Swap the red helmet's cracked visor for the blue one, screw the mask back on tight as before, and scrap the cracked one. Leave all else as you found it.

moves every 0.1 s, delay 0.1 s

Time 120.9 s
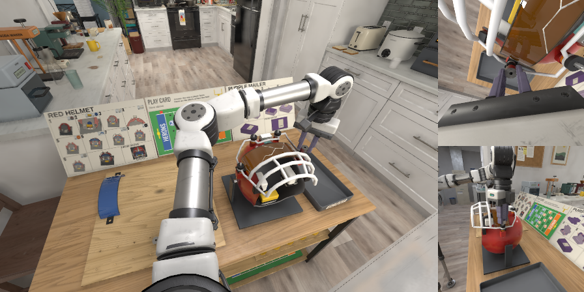C543 R571611357500600500413500550022e486565329 E475543

R500500500500440500500
R500500500500439500500
R500500500500439500500
R501500500501440500500
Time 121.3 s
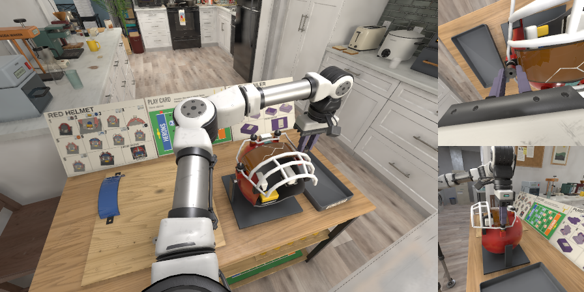C543 R571611357500600500406500466022e486562328 E475543

R501500500501440500500
R501500500500440500500
R501500500500439499500
R501500500500439499500
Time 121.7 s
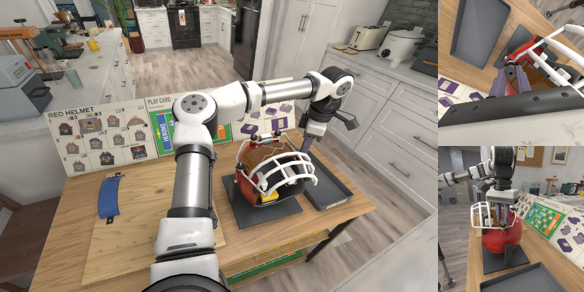C543 R571611357500600500465500406022e486558327 E475543

R501499500501440500500
R501499501501440500500
R501499501501440500500
R501499501501440499500
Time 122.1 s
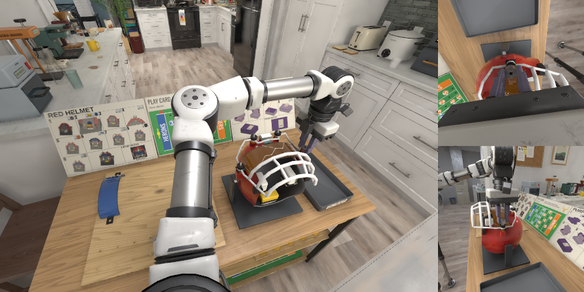C543 R571611357500600500558500418022e487553326 E475543

R501499501501440499500
R501499501501439500500e500497499
R501499501501439500500e500502501
R501499501501440500500
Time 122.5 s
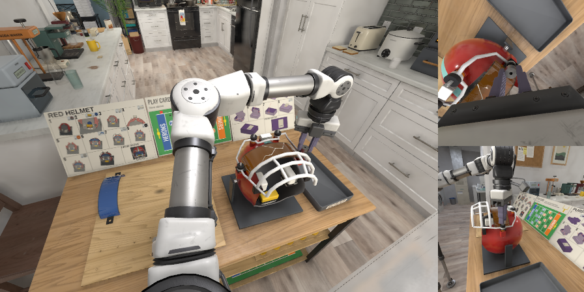C543 R571611357500600500598500480022e487551325 E475543

R501499501501440500500e500500500
R501499501501439500500
R501499501500439500510e501496498
R501499501500440500509
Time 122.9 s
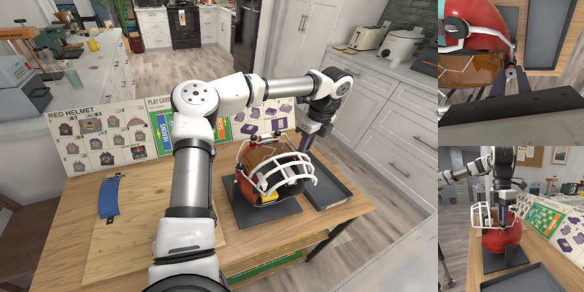C543 R571612357500600500579500562022e487551325 E475543

R501499501501444500500
R501499501501464500500
R500500500500485500500
hold
